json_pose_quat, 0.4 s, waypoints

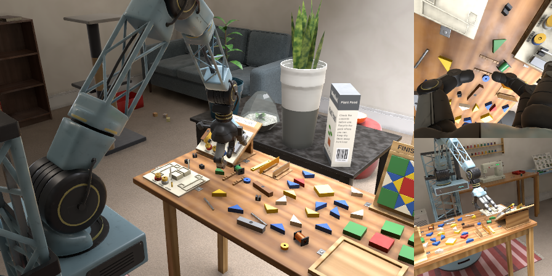R 719 140 89, 12 5 -99, 92 37 13, 34, tips 0 -30 158, 30 125 157, 0 28 160, -30 121 161. Base. Camera -212 -713 754, 64 65 -41, 71 -71 -2
{"arm": {"position": [0.719, 0.140, 0.089], "rotation": [0.037, 0.558, 0.827, 0.056], "gripper": 0.034, "thumb": [0.000, -0.030, 0.158], "index": [0.030, 0.125, 0.157], "middle": [0.000, 0.028, 0.160], "ring": [-0.030, 0.121, 0.161]}, "base": [0.000, 0.000, 0.000]}

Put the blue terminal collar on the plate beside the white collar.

{"arm": {"position": [0.769, 0.084, 0.046], "rotation": [0.039, 0.541, 0.838, 0.060], "thumb": [0.000, -0.030, 0.159], "ring": [-0.030, 0.125, 0.156]}}
